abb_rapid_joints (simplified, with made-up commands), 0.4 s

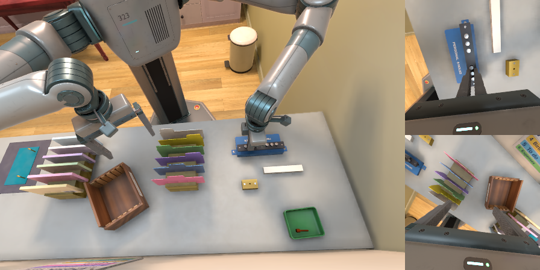R joints 107 51 -91 127 -74 93 -104, 468 -233 275, 0 0 -100, 0 -100 0, 128. L joints 94 29 -111 99 90 -70 131, 607 134 60, 1 0 -100, 87 -48 1, 10. Torso joints 705. Base. Camera 823 -132 789, -44 16 -88, 51 85 -10
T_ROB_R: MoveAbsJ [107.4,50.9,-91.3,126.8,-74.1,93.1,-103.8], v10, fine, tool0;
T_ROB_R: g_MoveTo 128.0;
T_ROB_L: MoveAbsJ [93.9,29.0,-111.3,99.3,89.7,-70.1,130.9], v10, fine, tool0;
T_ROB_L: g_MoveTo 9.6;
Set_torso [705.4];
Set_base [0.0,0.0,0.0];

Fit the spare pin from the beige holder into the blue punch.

T_ROB_R: MoveAbsJ [107.4,50.9,-91.3,126.7,-74.1,93.1,-103.8], v10, fine, tool0;
T_ROB_L: MoveAbsJ [93.6,28.8,-111.4,99.1,89.5,-70.0,130.9], v10, fine, tool0;
T_ROB_L: g_MoveTo 43.6;
Set_base [0.0,0.1,0.0];
